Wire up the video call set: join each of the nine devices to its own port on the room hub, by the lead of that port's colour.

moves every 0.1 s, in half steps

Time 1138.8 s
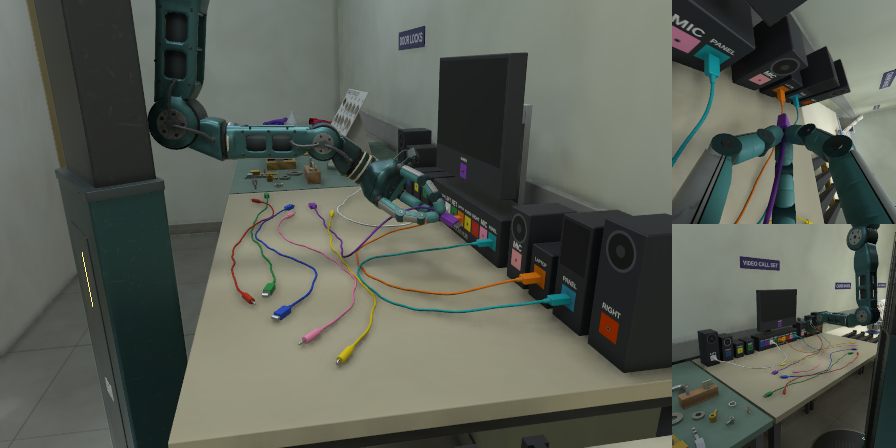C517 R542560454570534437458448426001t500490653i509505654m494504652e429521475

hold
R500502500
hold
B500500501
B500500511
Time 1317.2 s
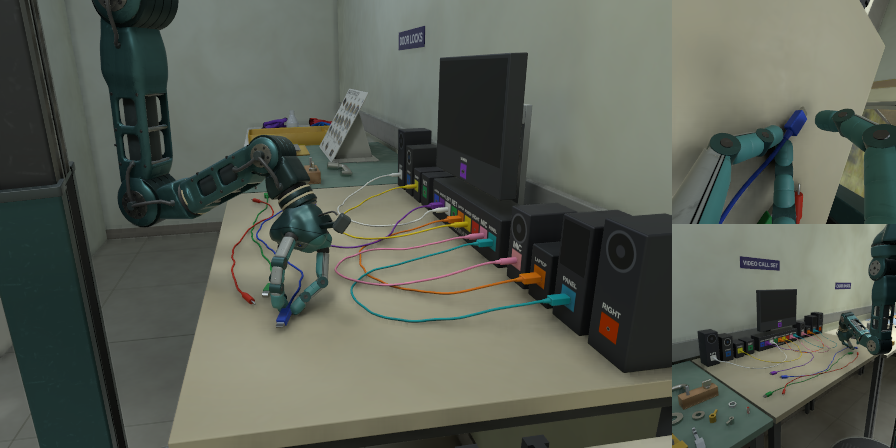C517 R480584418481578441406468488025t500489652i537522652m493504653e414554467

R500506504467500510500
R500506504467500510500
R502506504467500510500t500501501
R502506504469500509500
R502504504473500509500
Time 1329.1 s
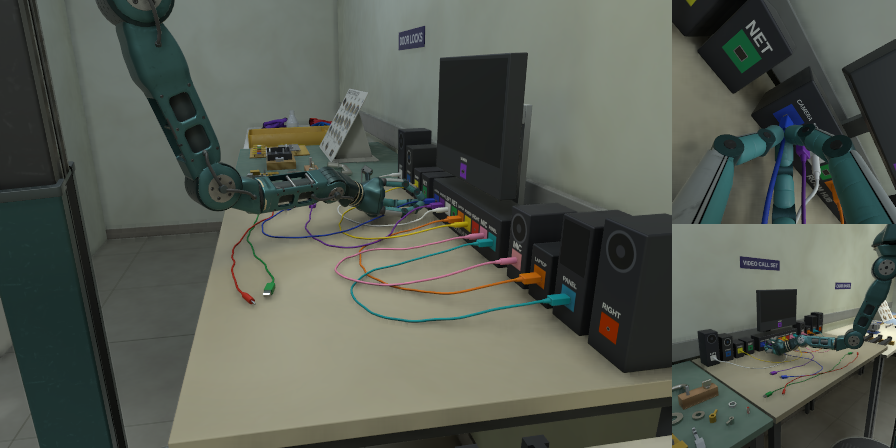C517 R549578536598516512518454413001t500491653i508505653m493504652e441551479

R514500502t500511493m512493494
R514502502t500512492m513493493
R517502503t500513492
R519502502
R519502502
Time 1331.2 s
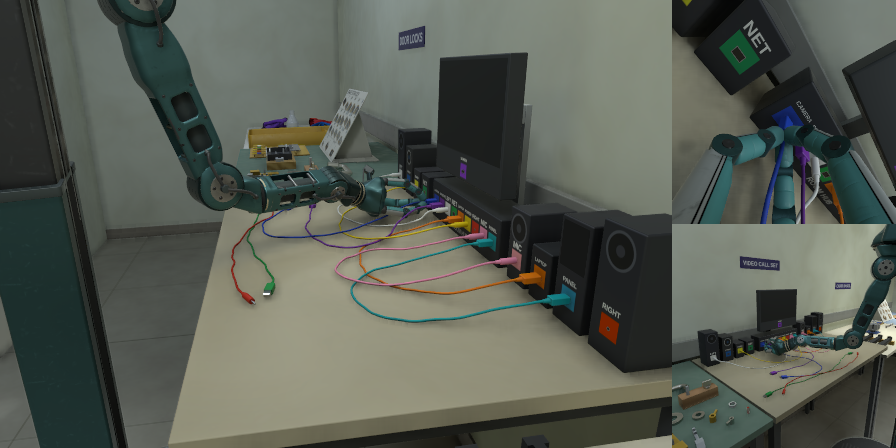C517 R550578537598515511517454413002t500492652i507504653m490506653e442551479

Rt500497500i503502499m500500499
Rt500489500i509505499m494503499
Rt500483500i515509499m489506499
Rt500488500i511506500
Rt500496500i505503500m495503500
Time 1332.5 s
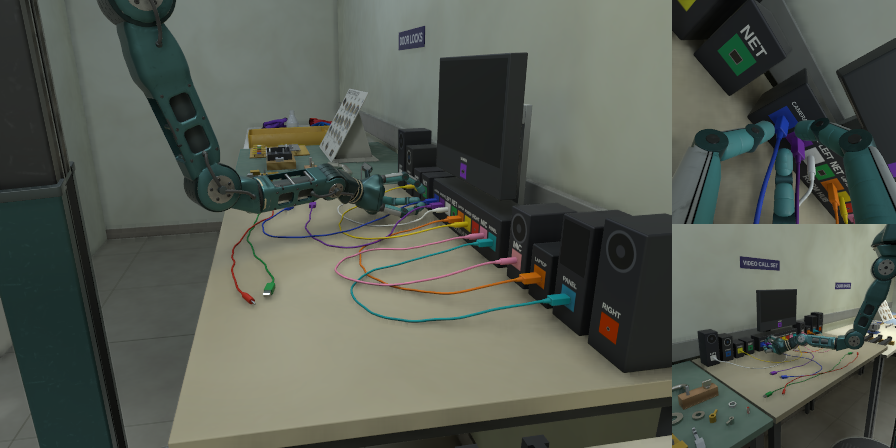C517 R549576536598516511517454413025t500480652i518511652m482510652e440551478

R466456504501498502500t500501500i499500500m501499500
R445472519498496514500t500506498i493496497m507496497
R429492536496492527500t500501500i499500500m501500500
R417504544493492535500t500503499i497498499m504498499
R413506544492494538500t500497501i501501502m498501502
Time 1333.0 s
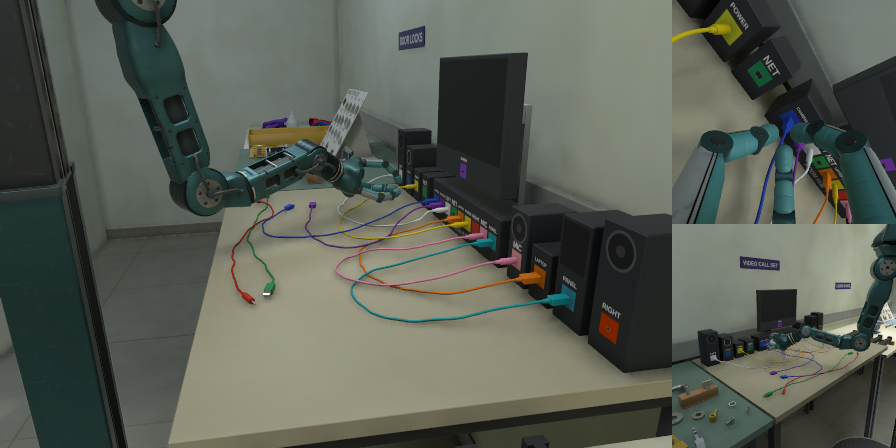C517 R533570542594532515529456415014t500485652i514508651m487508651e434553477

R408504544493496539500t500498501m498501501
R407504547493496539500
R406504550490494538500
R408504553490494538500
R408504553491494540500
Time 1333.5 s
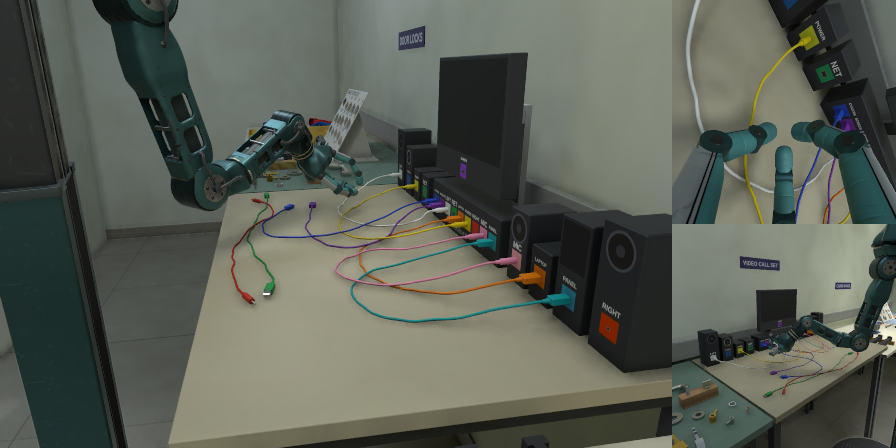C517 R508571554577563515546462420018t500483653i515509653m485509652e434552483

R409504550491494540500
R407502547491494540500
R406502545490496538500
R406502545490496538500
R406504545491496540500
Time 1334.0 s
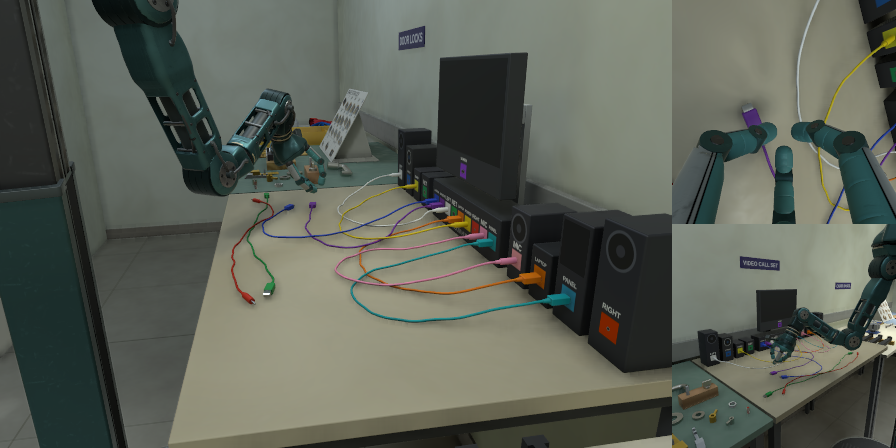C517 R483572566550586511561474425018t500483653i515509653m485509652e437548495

R406508545491496540500
R406512545490494538500
R406518545492494538500
R409524541491494536500
R418526537492496533500
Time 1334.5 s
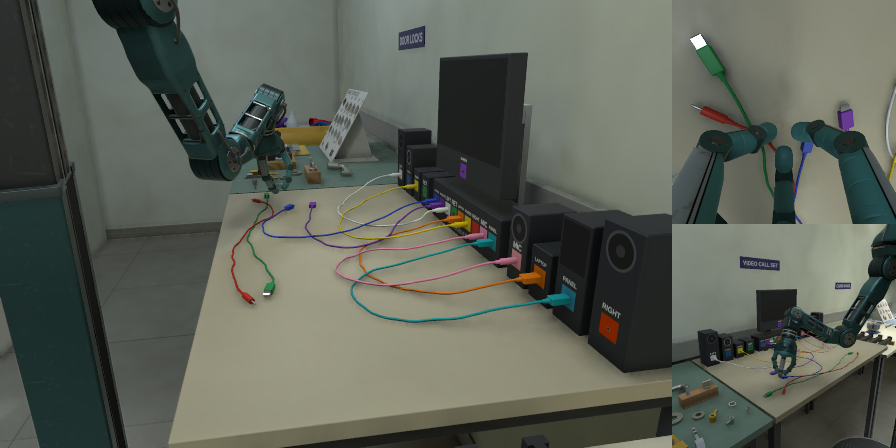C517 R457576578518598504570490429018t500483653i515509653m485509652e437543506

R432524530494498528500
R450520521496498522500
R464514514496498515500
R481508507
hold
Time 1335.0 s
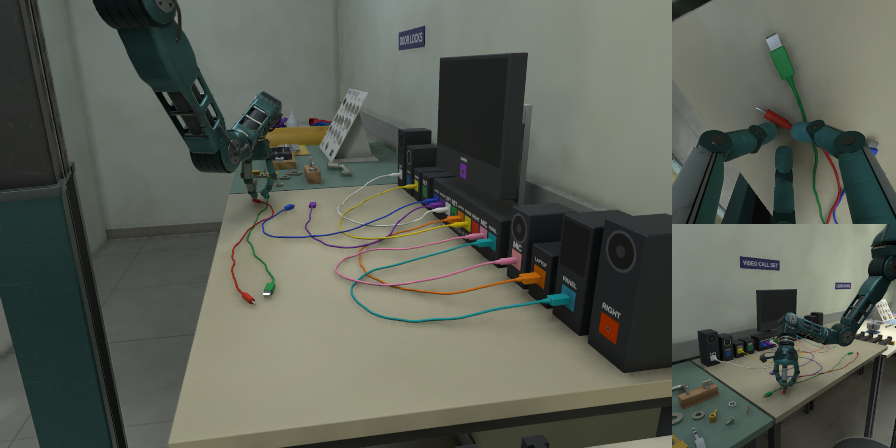C517 R444580583501600499572499431018t500483653i515509653m485509652e436540511

R500502500501500502500
hold
hold
Rt500490500
Rt500491499
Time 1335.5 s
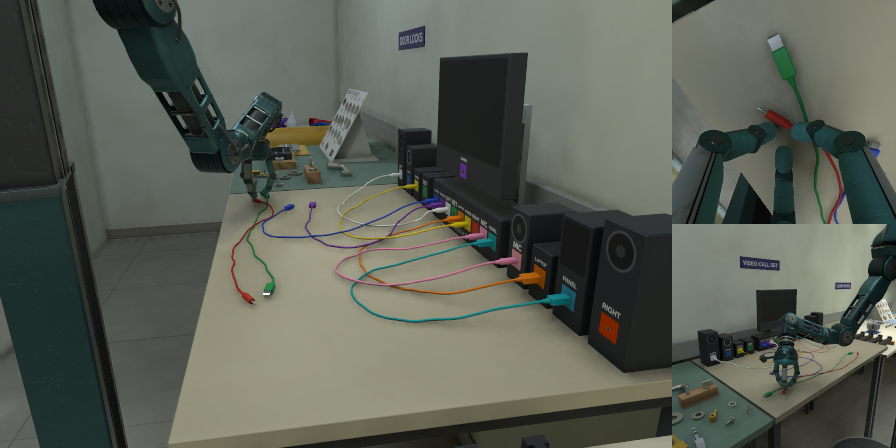C517 R444580583500600500572500431019t500480653i515509653m485509652e436540511

Rt500490499
Rt500489500
hold
hold
hold
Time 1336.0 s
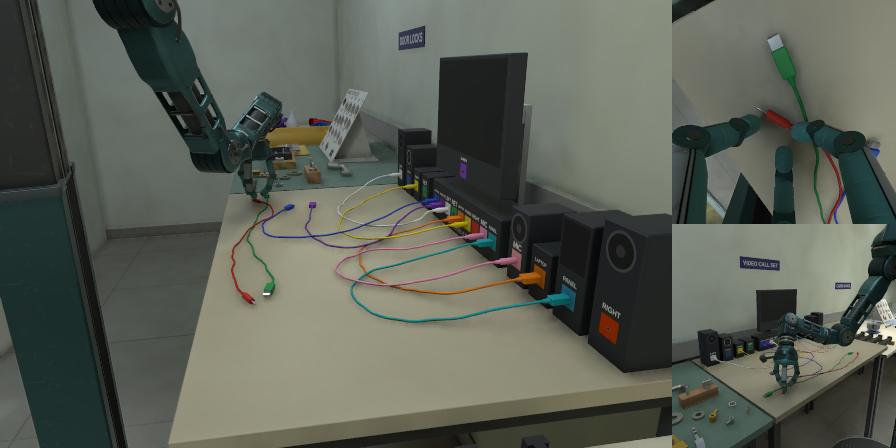C517 R444580583500600500572500431030t500465652i515509653m485509652e436540511

hold
hold
Rt500496500
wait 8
R505510502500506500500
R509520504503510501500
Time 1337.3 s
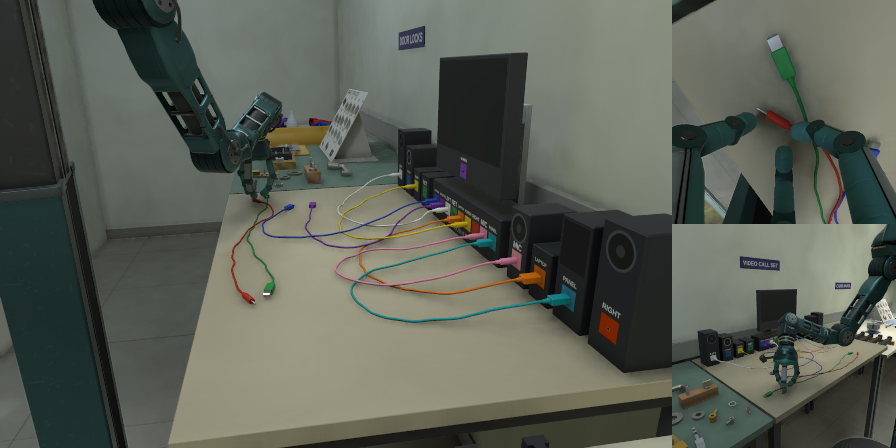C517 R444580583500600500571500430032t500461652i515509653m485509652e436540510

R506520504503508501500
R503516501
R500512500
R500510500
R500508500
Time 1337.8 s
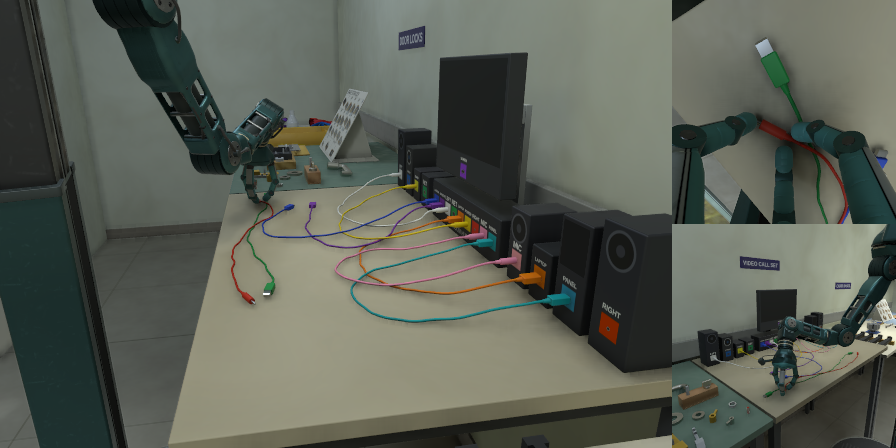C517 R445584584500600501569501427032t500461652i515509653m485509652e436541509

R500506500
Rt500501500
Rt500502500
hold
Rt500502500
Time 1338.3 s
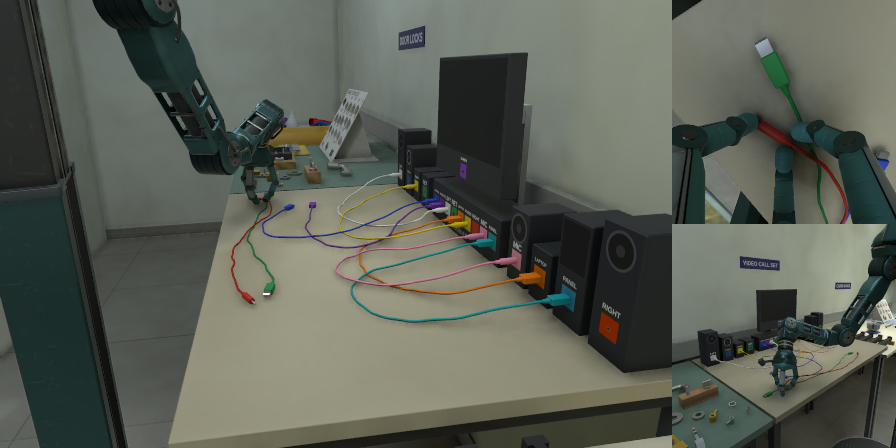C517 R445584584500600501569501427032t500462652i515509653m485509652e436541509

hold
Rt500500499i494497500m506497500
Rt500498500
Rt500497500i494497500m506497500
Rt500497501i496498500m504498500
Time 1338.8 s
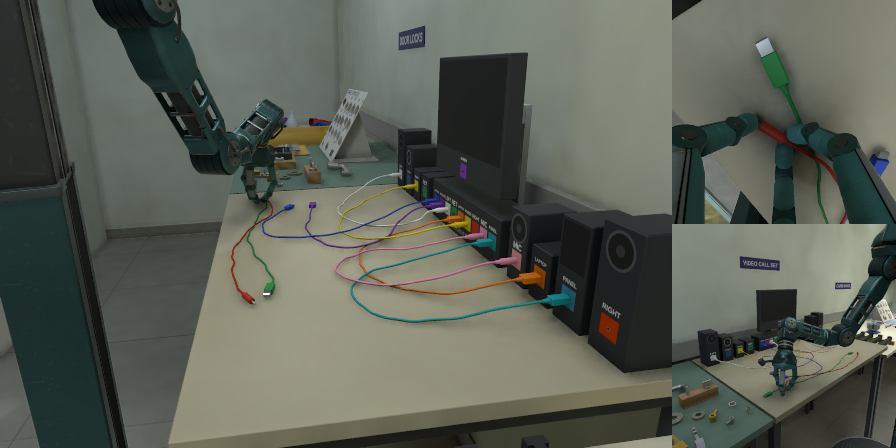C517 R445584584500600501569501427025t500462652i511506653m490506653e436541509

Rt500497501i494497499m506497499
Rt500499501i492495498m507496499
Rt500501500i491495496m508495497
Rt500503499i489494494m510494495
Rt500505499m510494494
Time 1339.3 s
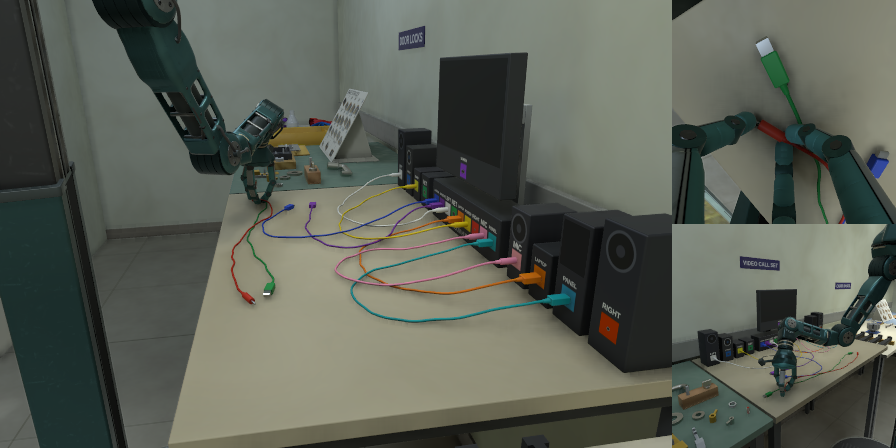C517 R445584584500600501569501427024t500461653i509505654m491505654e436541509

Rt500506499
hold
R500504500t500499500i497498497m503499497
Ri498499497
Rt500495501i497498497
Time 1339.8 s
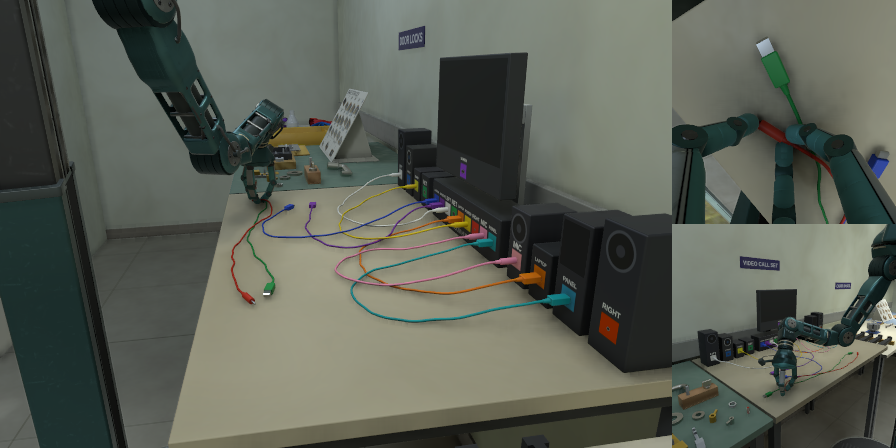C517 R445584584500600501569501427024t500462652i510506653m490506653e436541509

R502504499504500504500t500496501i494497496m506497496
R501500497510500511500i492495495m508496495
R503500496517500516500t500500499i490494495m510494495
R505500497524500521500t500503499i497498500m502499500
R506502495525500523500i496498500m504498500
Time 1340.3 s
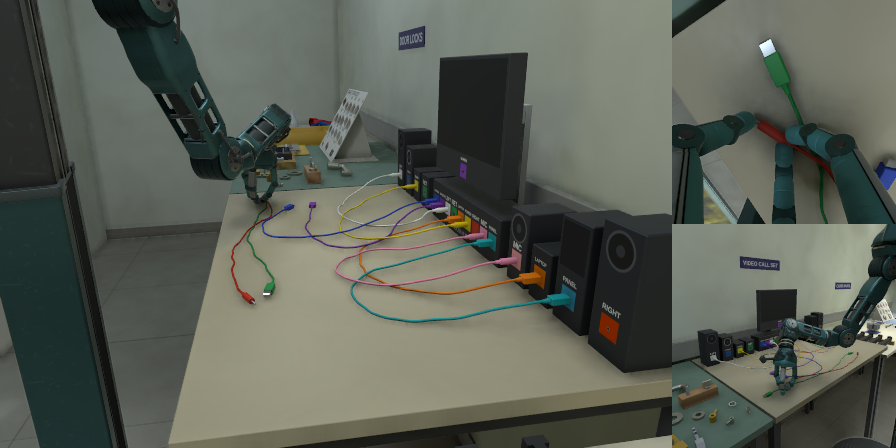C517 R445584583489599512568517428025t500460652i509505653m491505653e438543504

R504502496525500523500i494496499m506496499
R504502496525500523500i491495497m508495498
R504504496526500525500i490494494m510494495
R504506496526500525500i490494494m510494494
R504506496525500523500
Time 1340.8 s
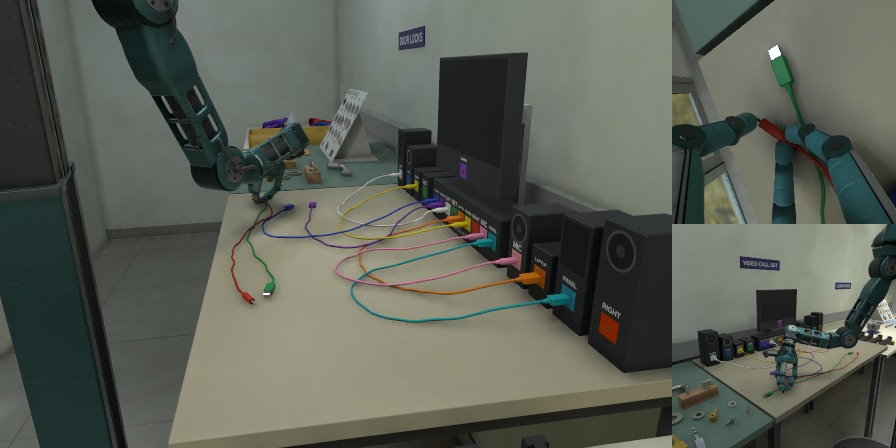C517 R446584583468588534561547436023t500461652i509505654m491505654e440547496

R504506496525500523500
R503506496525500523500
R503506496525500523500
R504506496525500523500
R504506496526500525500
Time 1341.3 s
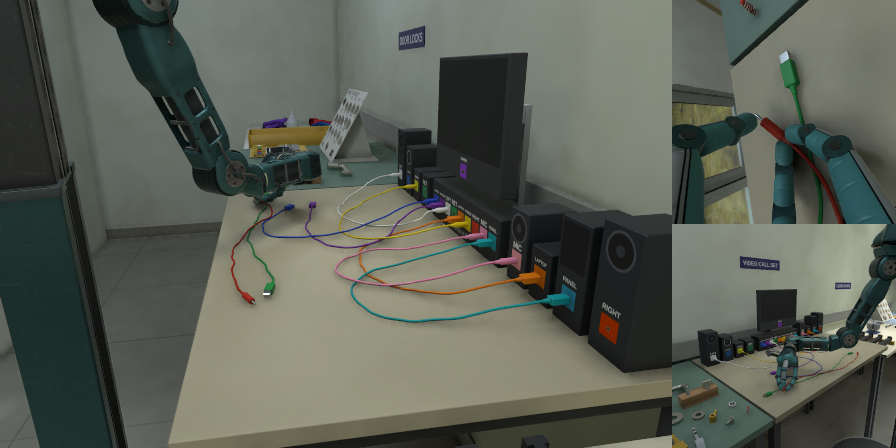C517 R446584582451569553548572450023t500461652i509505654m491505654e442547492

R504506496523500524500
R504506498522500520500
R502506499518500518500
R500504500512500510500
R500504500
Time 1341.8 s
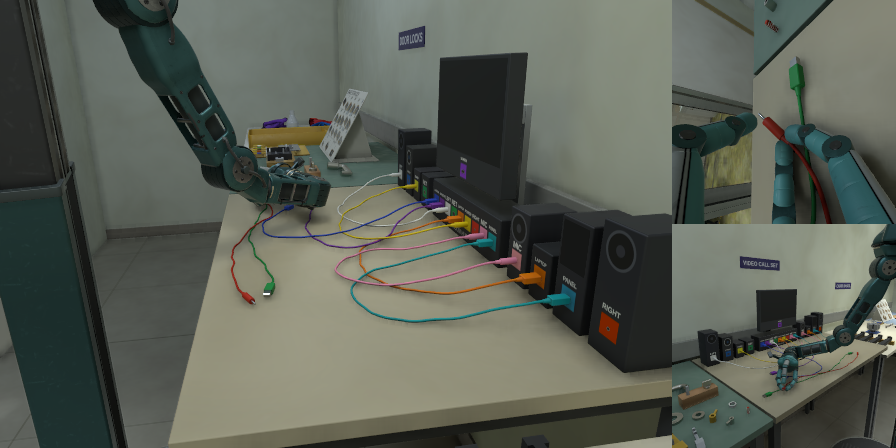C517 R447584582441550564534587464023t500461652i509505654m491505654e446546494

hold
hold
hold
Rt500511500i498499497m502499497
Rt500506503
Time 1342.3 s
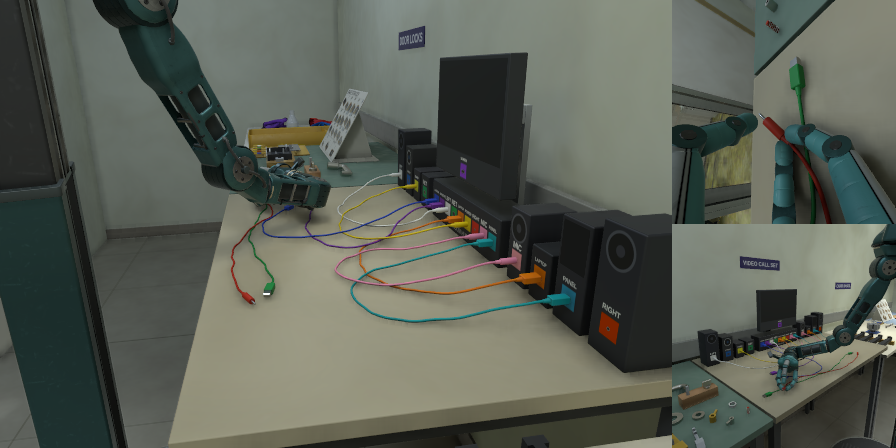C517 R447584582441550564534587464021t500464652i509505654m490505654e446546494

Rt500506503
Rt500507503i495497497m506496496
Rt500509501i494496497m509495495
Rt500511500i492496497m510494496
Rt500513498i492495497m509495497
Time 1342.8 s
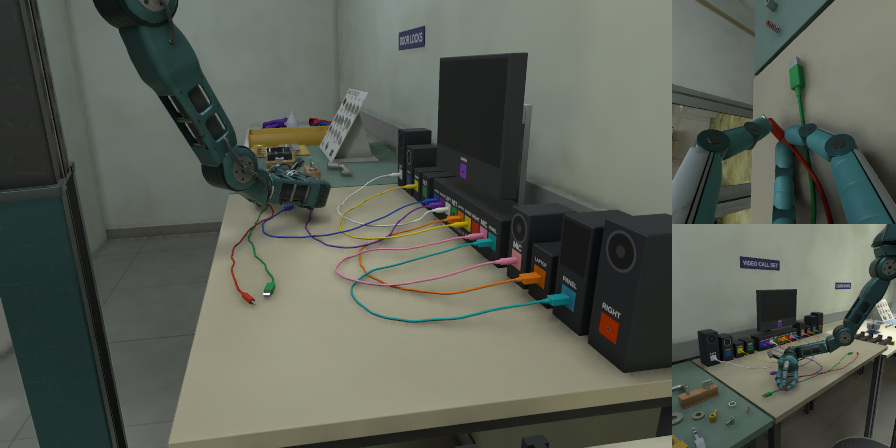C517 R447584582441550564534587464012t500478656i509505653m491505653e446546494

hold
hold
hold
hold
Rt500512495i497498498m504498497
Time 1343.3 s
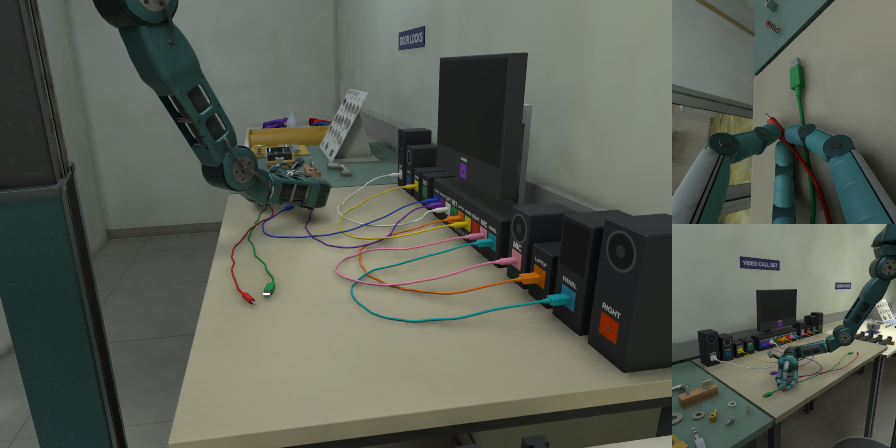C517 R447584582441550564534587464006t500487654i509505654m491505654e446546494

Rt500517492i496498497m505497496
Rt500517491i495497496m506496495
Rt500513493i494496495m509495494
Rt500503499i494496496m509495495
Rt500496502i497498499m504498499
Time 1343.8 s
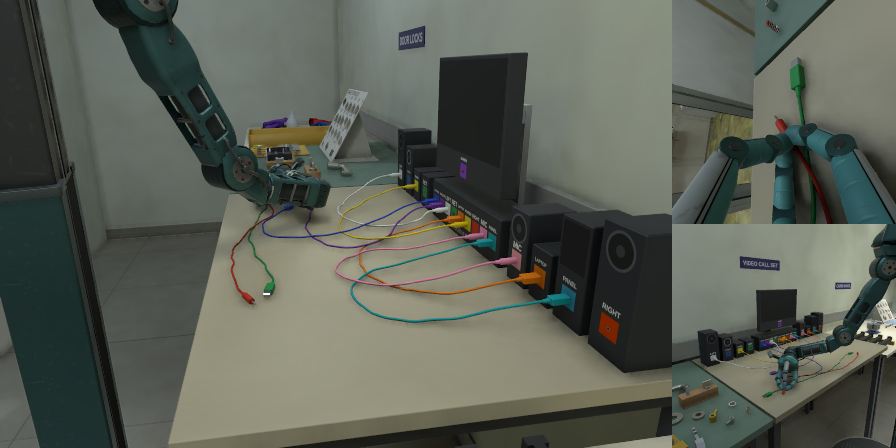C517 R447584582441550564534587464000t500501648i509505652m491505652e446546494

Rt500494503i498499500m503498500
Rt500494503m503498499
Rm503498499
hold
Rt500496502
hold
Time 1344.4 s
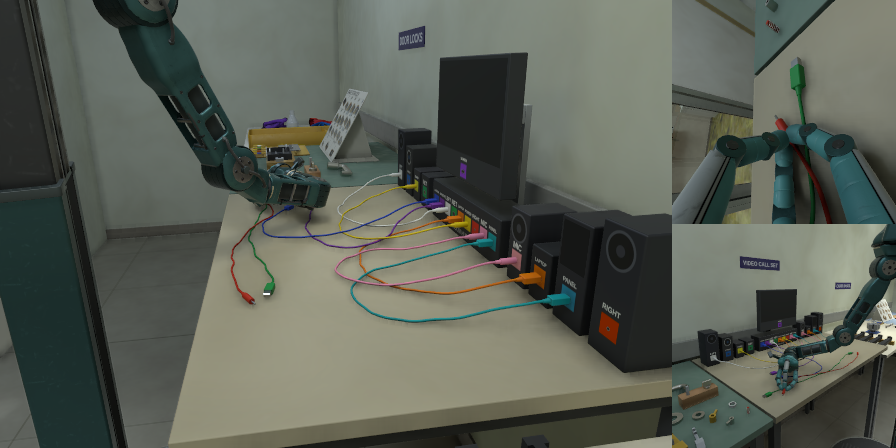C517 R447584582441550564534587464001t500497650i510506654m490506654e446546494

hold
R493502499
R486500498
R481502498
R483504497
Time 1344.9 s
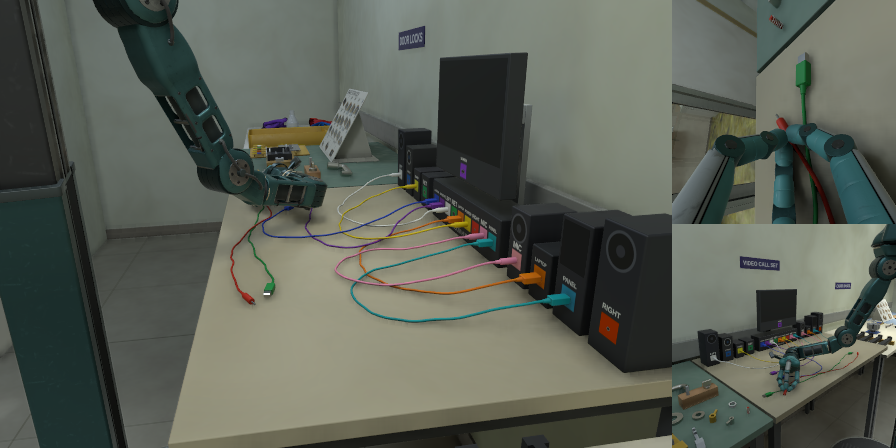C517 R444584582441550564535587464001t500495650i510506654m490506654e444547492

R490504498
hold
hold
hold
hold
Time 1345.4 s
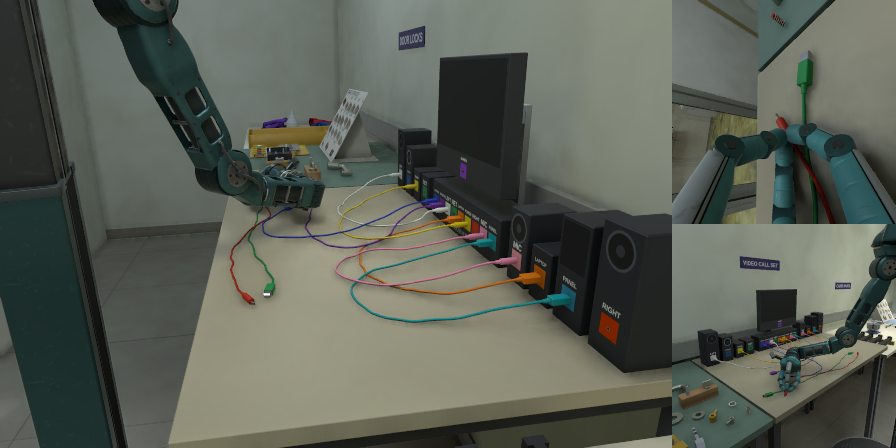C517 R443584581441550564534587464001t500495651i509505654m490505654e443547492

Rt500491502i503502499m497502499
Rt500488502i507504499m495503499
Ri508504499
R500500500i507504499
R500492500497500499500i507504501
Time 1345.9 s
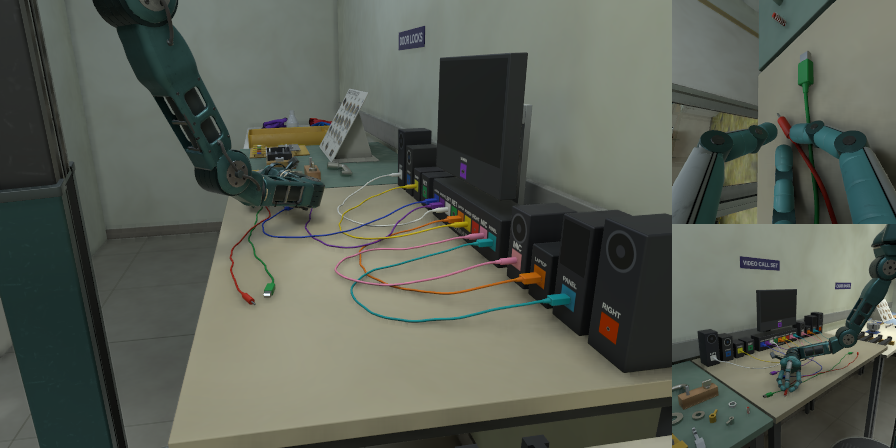C517 R443584581441550564534587464016t500483653i514508651m486508653e443547492

R501482502496498496500
R502476504490498489500
R503478505483498484500i498499501
R503476505478498480500
R501474506474500475500i497498500
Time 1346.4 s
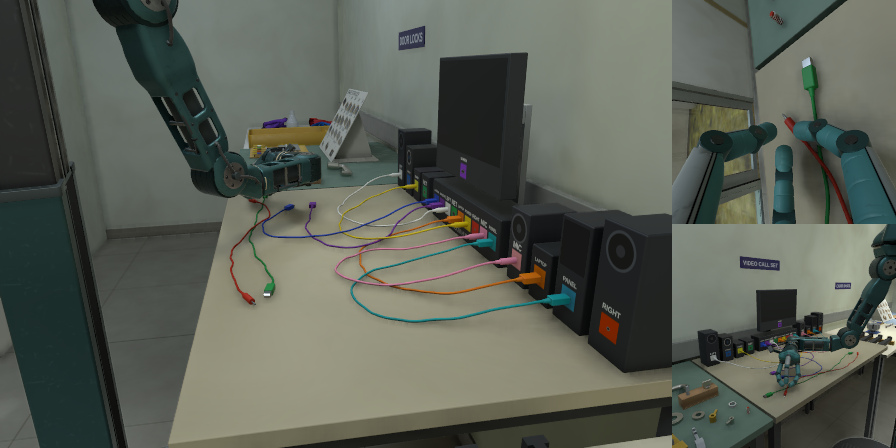C517 R444578582446563556544578455019t500483653i517510653m486508653e442548491

R498476505471500474500
R498482505471500474500
R497488504471500474500
R497494504472500471500
R496502502472500471500
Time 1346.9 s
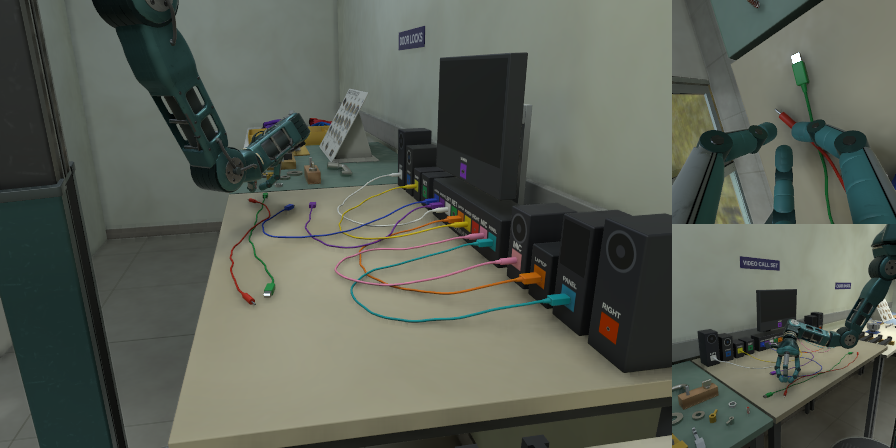C517 R444575582467588535561548437018t500483653i516509652m486508653e440547496

R495506503470500472500
R495510503471500474500
R494514501471502474500
R494516501473502473500
R496516500475502477500
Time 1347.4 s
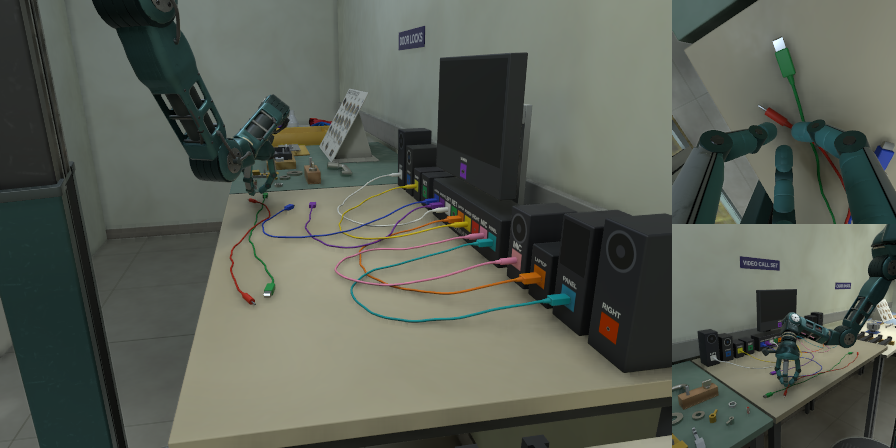C517 R443578582490599511568514428018t500483653i515509652m486508653e437544504

R495514498479500481500
R497512499484500486500
R497514499490500489500
R500514500495500494500
R500510500
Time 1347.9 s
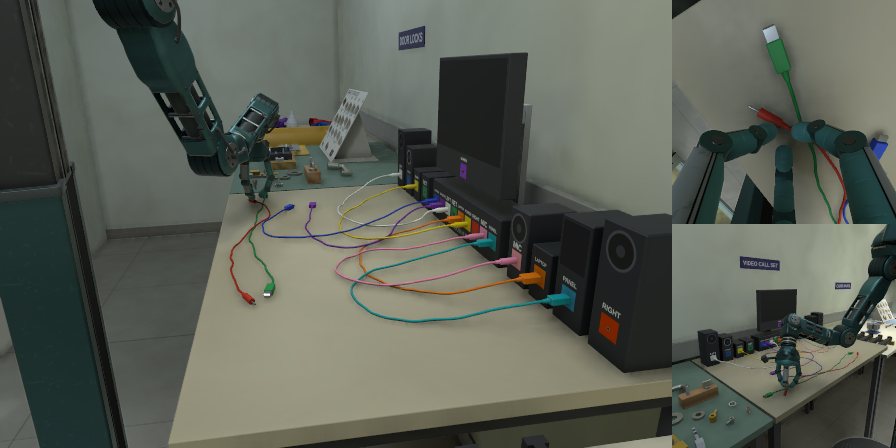C517 R443581582500600500568499427018t500483653i515509652m486508653e435542509

hold
hold
Rt500490500
Rt500491499
Rt500490499
Rt500488500
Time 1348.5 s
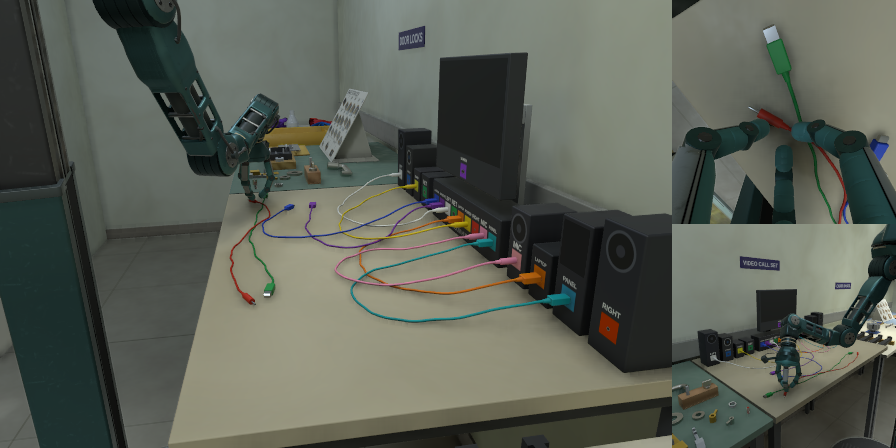C517 R443581582500600500569500427023t500475652i515509652m486508653e435542509

Rt500486500
hold
Rt500495500
hold
hold
R499506503500504500500
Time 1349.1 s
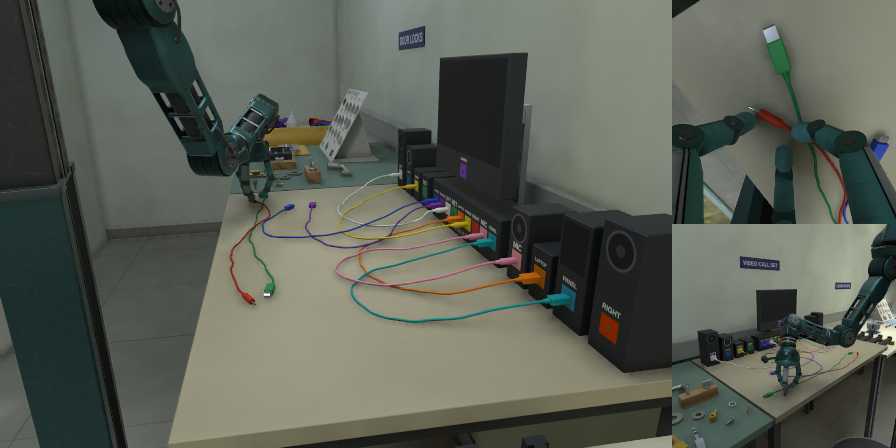C517 R443581582500600500569500427033t500460652i515509652m486508653e435542509

R498508505503506501500
R497510508504508503500
R497510508
R498512505501504502500
R499512503
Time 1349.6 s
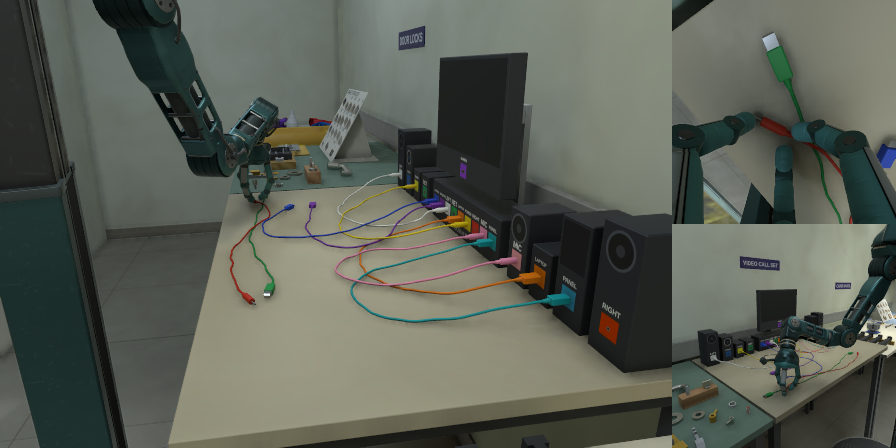C517 R442583583499600501565502424033t500460652i515509652m486508653e435542508

R500512500
R502510499
R501508497
R499506498
hold
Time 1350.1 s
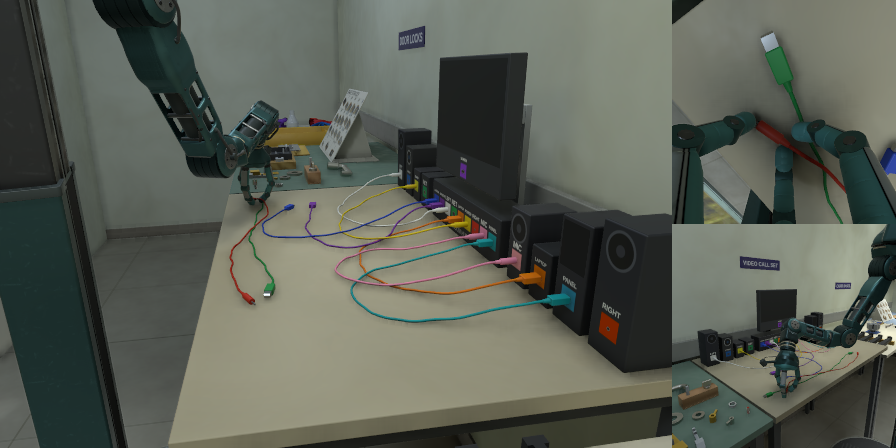C517 R442585583499600502564502424033t500460652i515509652m486508653e435542508

Rt500500501
hold
hold
Ri494497500m506496500
Rt500500499
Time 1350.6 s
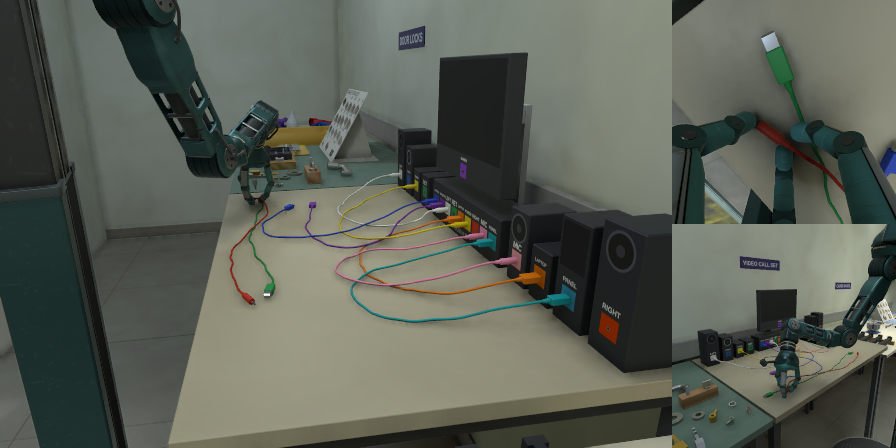C517 R442585583499600502564502424029t500460653i513508653m488507653e435542508

Ri494497500m506496499
Rt500499499i495497500m507496499
Rt500499499i497498500m507496498
Rt500500499i497498499m507496498
Rt500501500i496498499m501499499
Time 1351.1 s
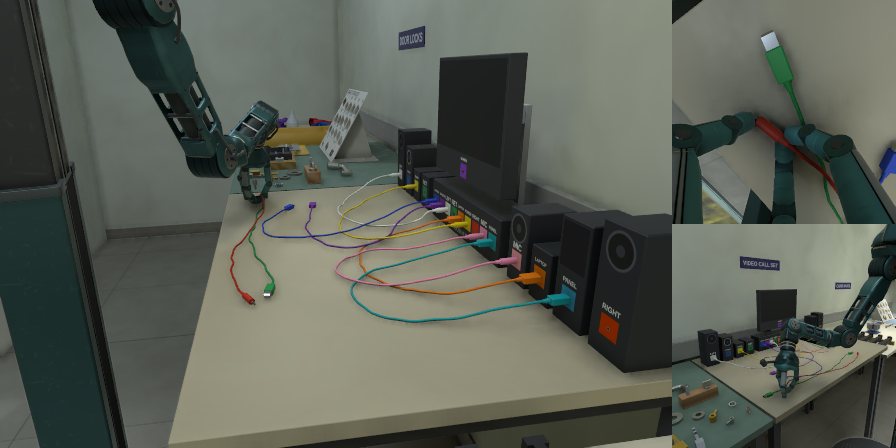C517 R442585583499600502564502424019t500459651i508505653m497502652e435542508

Rt500500501i497498499m498501500
Rt500500501i499499500m497502501
Rm498501500
Ri500500499m499501500
hold
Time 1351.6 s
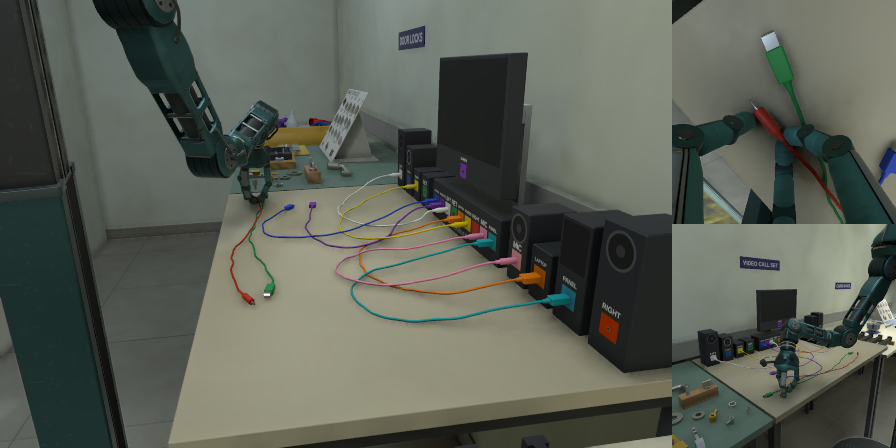C517 R442585583499600501565502424022t500459652i508504653m493504653e435542508

hold
R502502499506500504500
R504500498512500510500i499500500
R504500496520500517500
R504502496524500521500
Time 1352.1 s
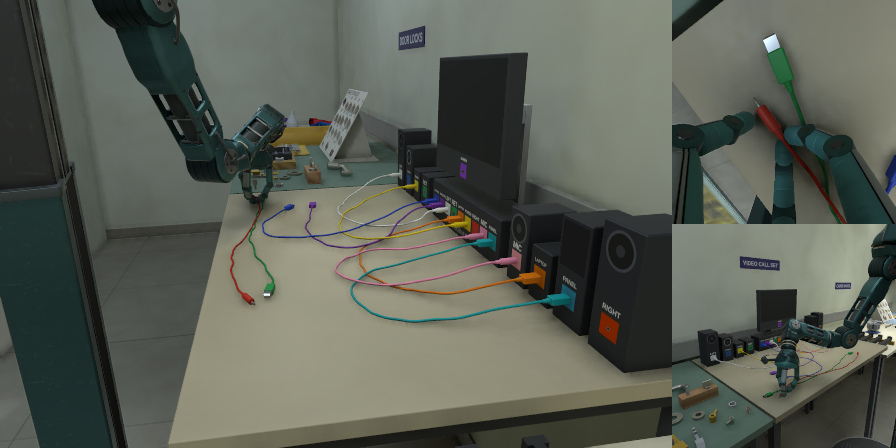C517 R442584583492599509564512424022t500459652i508505653m493504653e436544504

R504504496525500523500
R504502496527500522500
R503504496527500522500
R503504496527500522500
R504504496525500523500
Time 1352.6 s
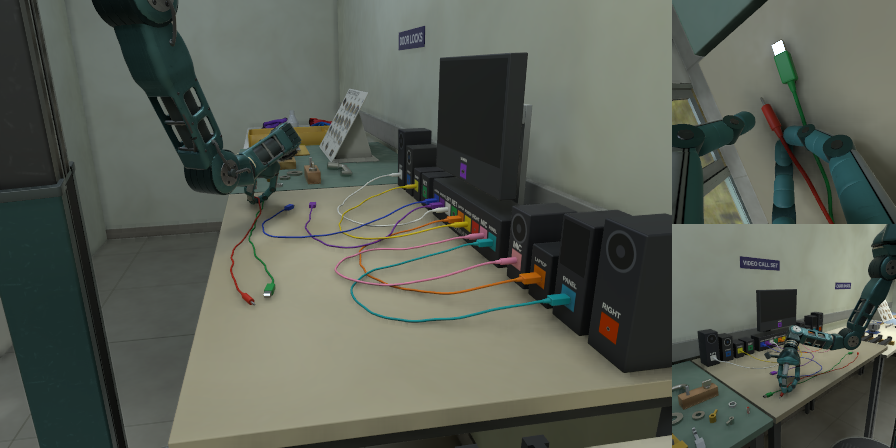C517 R443584583470589534558545432022t500459652i508504653m493504653e437548495

R504504496525500523500
R503506496527500522500
R503506496527500522500
R504506496525500523500
R503506496525500523500
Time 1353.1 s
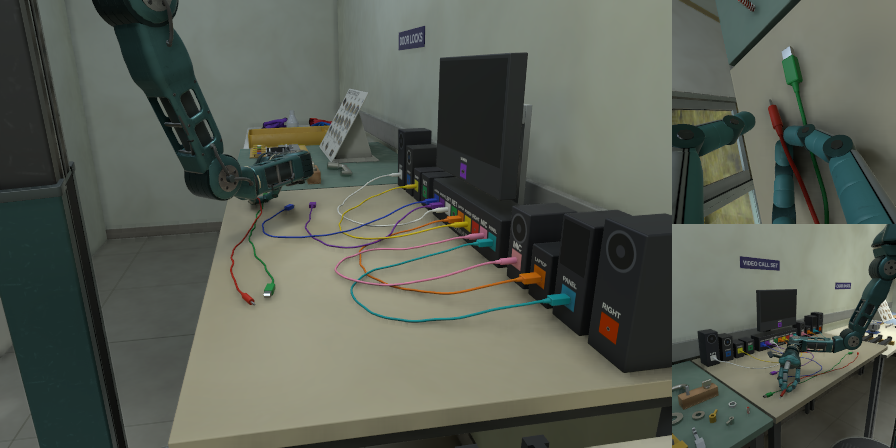C517 R443584582455573552547569444022t500459652i508504653m492504653e439549490

R503506496527500522500
R503506496527500522500
R504506498523500520500
R502506499517500516500
R500504500510500511500
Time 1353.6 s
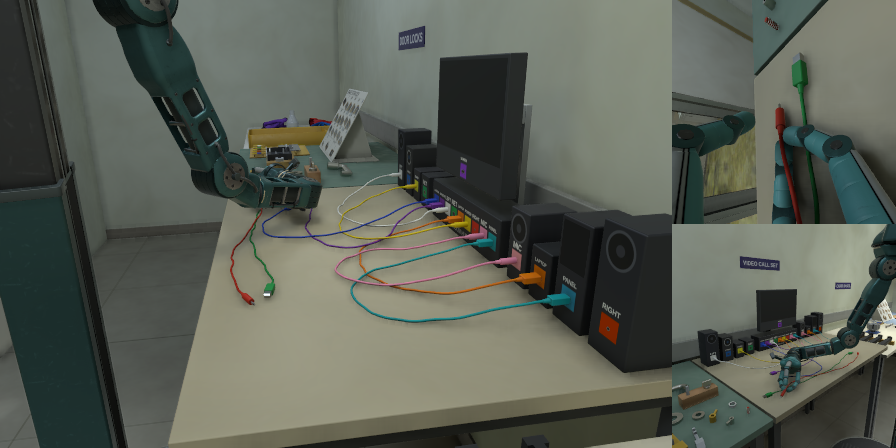C517 R444584582443549566531587462022t500459652i507504652m492504653e442548490

hold
R498504501500500500500
hold
hold
R498504501500516500500
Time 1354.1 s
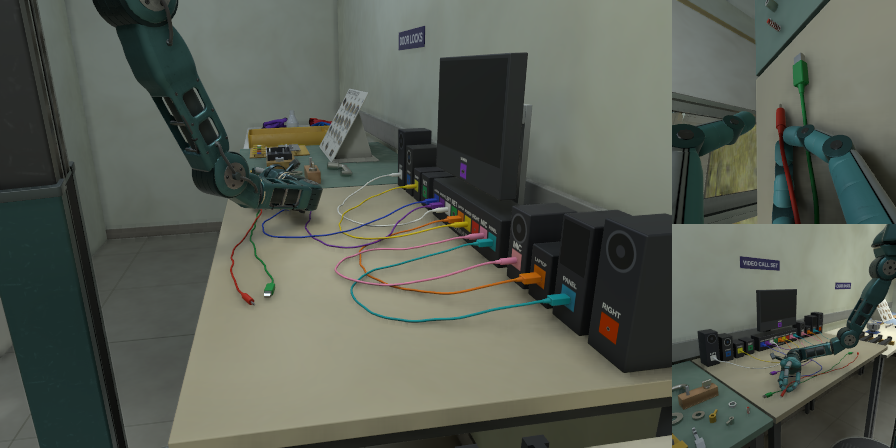C517 R444584582444548567531587462022t500459652i507504652m492504653e442548490

R496504502500530500500
R493504499500538500500
R493504499500536500500
R495504498500524500500
hold
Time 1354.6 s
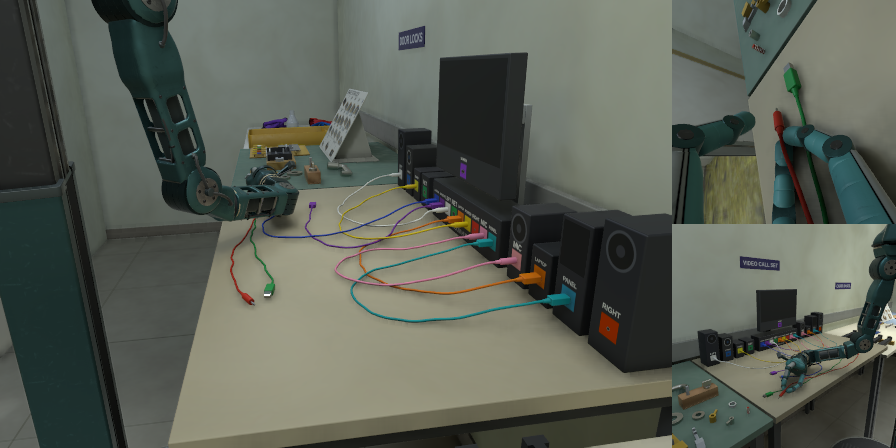C517 R443584582463549579520587456022t500459652i507504652m492504653e431553479

hold
hold
Rt500511500
Rt500506504
Rt500506503
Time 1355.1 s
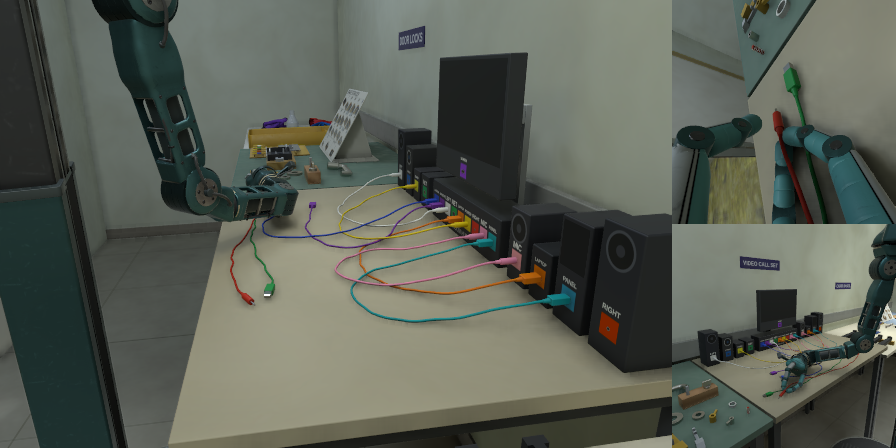C517 R443584582463549579520587456017t500466655i507504652m492505653e430553478

Rt500507503
Rt500510501
Rt500512499
Rt500514498
Rt500515497
